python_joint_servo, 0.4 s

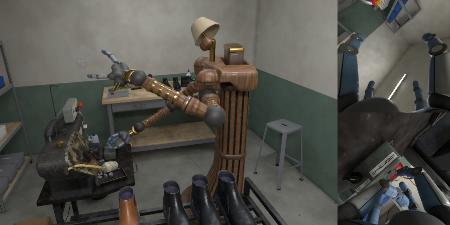R joints 42 48 -98 90 -3 -26 56, 842 24 820, 78 50 -38, 32 20 93, 0, tips 0 34 121, 25 1 179, 0 37 179, -25 1 179. L joints 95 93 -62 108 -30 35 50, 661 440 1524, 75 -66 0, 66 75 -4, 195, tips 0 110 179, 110 0 179, 0 -110 179, -110 0 179. Torso joints 325. Base. Camera 207 1886 1823, 8 -93 -36, -100 -7 -4
right.servo_j([0.726, 0.840, -1.715, 1.570, -0.053, -0.454, 0.981])
right.gripper.move(0.000)
right.move_thumb(0.000, 0.034, 0.121)
right.move_index(0.025, 0.001, 0.179)
right.move_middle(0.000, 0.037, 0.179)
right.move_ring(-0.025, 0.001, 0.179)
left.servo_j([1.657, 1.624, -1.090, 1.877, -0.518, 0.617, 0.867])
left.gripper.move(0.195)
left.move_thumb(0.000, 0.110, 0.179)
left.move_index(0.110, 0.000, 0.179)
left.move_middle(0.000, -0.110, 0.179)
left.move_ring(-0.110, 0.000, 0.179)
torso.move(0.325)
base.move(0.000, 0.000, 0.000)

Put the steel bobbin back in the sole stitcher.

right.servo_j([0.723, 0.835, -1.714, 1.561, -0.055, -0.451, 0.980])
right.move_thumb(0.000, 0.035, 0.121)
right.move_index(0.024, -0.002, 0.180)
right.move_ring(-0.026, -0.003, 0.178)
left.servo_j([1.655, 1.623, -1.091, 1.876, -0.519, 0.617, 0.866])
